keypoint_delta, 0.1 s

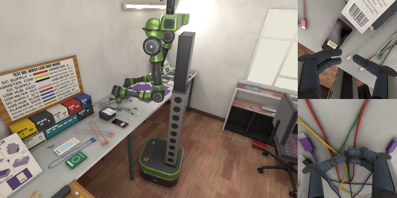R -260 956 1654, 1 100 -4, 64 -4 -77, 6, tips 0 -12 127, 12 11 130, -12 12 130. L -251 833 1228, 2 100 -4, -2 4 100, 23, tips 0 21 129, 12 -20 131, -12 -20 131. Base. Camera 1757, 1 50 86, 100 -2 0

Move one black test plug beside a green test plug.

R491471495505499496497500505t500505498i500495498m500495498 L500500500500500505500500496t500500500i500499500m500500500 B500500500
